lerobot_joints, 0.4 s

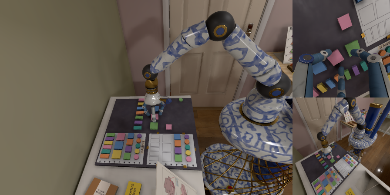R joints 9 40 3 93 12 49 -49, 557 -14 42, -1 19 -98, 82 56 10, 57, tips 0 -37 147, 31 18 147, -32 19 147. Torso joints 519. Base. Camera 473 565 715, 14 -72 -68, -99 -9 -11
{"j1.pos": 9.3, "j2.pos": 39.9, "j3.pos": 3.1, "j4.pos": 93.5, "j5.pos": 11.9, "j6.pos": 49.4, "j7.pos": -49.4, "grip.pos": 40, "thumb_x.pos": 0.0, "thumb_y.pos": -36.7, "thumb_z.pos": 147.0, "index_x.pos": 31.3, "index_y.pos": 18.0, "index_z.pos": 146.9, "middle_x.pos": -31.8, "middle_y.pos": 18.7, "middle_z.pos": 146.6, "t1.pos": 518.6, "forward.pos": 0.0, "left.pos": 0.0, "turn_left.pos": 0.0}

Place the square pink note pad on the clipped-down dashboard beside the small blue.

{"j1.pos": 9.3, "j2.pos": 41.6, "j3.pos": 3.2, "j4.pos": 93.6, "j5.pos": 12.1, "j6.pos": 47.5, "j7.pos": -49.3, "grip.pos": 33, "thumb_x.pos": 0.0, "thumb_y.pos": -30.7, "thumb_z.pos": 147.0, "index_x.pos": 26.3, "index_y.pos": 15.0, "index_z.pos": 146.9, "middle_x.pos": -27.8, "middle_y.pos": 15.7, "middle_z.pos": 146.6, "t1.pos": 518.6, "forward.pos": 0.0, "left.pos": 0.2, "turn_left.pos": 0.0}
